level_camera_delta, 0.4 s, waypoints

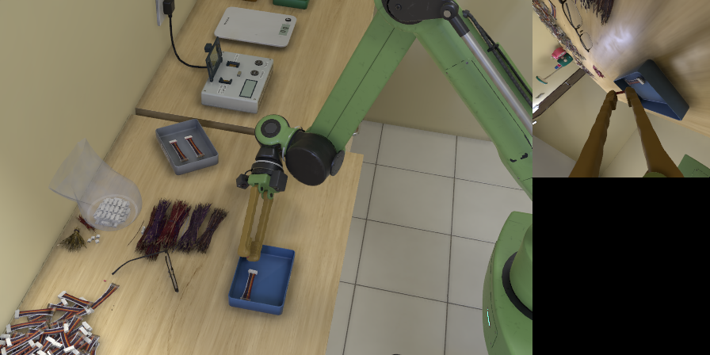R 5 1126 959, -19 45 -87, 59 77 26, 16. Camera 1189, 2 69 72, 100 -3 0

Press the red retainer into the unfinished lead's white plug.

R503504499491515470498
